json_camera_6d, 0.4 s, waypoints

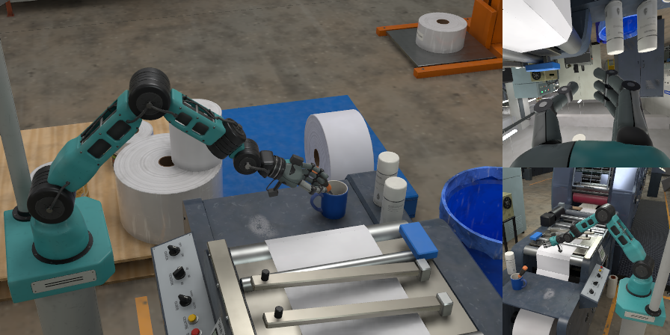R 187 46 1936, 88 33 33, -8 -60 80, 21, tips 0 -19 122, 19 17 123, 0 17 123, -19 17 123. Camera 2199, 0 -82 -57
{"arm": {"position": [0.187, 0.046, 1.936], "rotation": [-0.462, 0.732, 0.500, -0.080, -0.596, 0.799], "gripper": 0.021, "thumb": [0.000, -0.019, 0.122], "index": [0.019, 0.017, 0.123], "middle": [0.000, 0.017, 0.123], "ring": [-0.019, 0.017, 0.123]}}

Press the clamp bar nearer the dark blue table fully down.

{"arm": {"position": [0.179, 0.092, 1.836], "rotation": [-0.556, 0.646, 0.523, 0.077, -0.586, 0.806], "gripper": 0.007, "thumb": [0.000, -0.011, 0.122], "index": [0.019, 0.009, 0.123], "middle": [0.000, 0.009, 0.123], "ring": [-0.019, 0.009, 0.123]}}
